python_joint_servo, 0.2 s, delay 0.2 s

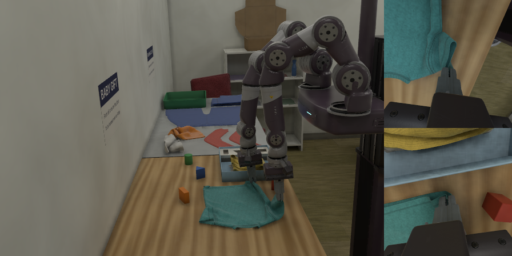R joints -16 42 75 55 0 15 106, 328 -112 35, -12 -3 -99, -99 -1 12, 3. L joints -15 28 76 82 5 -2 -79, 264 134 79, -6 2 -100, -100 -1 6, 1. Torso joints 834. Base. Camera 527 1400 734, 3 -96 -29, -100 -1 -5
right.servo_j([-0.280, 0.738, 1.311, 0.952, -0.006, 0.261, 1.844])
right.gripper.move(0.003)
left.servo_j([-0.268, 0.483, 1.335, 1.429, 0.079, -0.040, -1.376])
left.gripper.move(0.001)
torso.move(0.834)
base.move(0.000, 0.000, 0.000)

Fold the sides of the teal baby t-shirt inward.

right.servo_j([-0.265, 0.802, 1.215, 0.903, -0.001, 0.417, 1.817])
right.gripper.move(0.006)
left.servo_j([-0.221, 0.656, 1.008, 1.514, -0.090, 0.068, -1.246])
left.gripper.move(0.000)
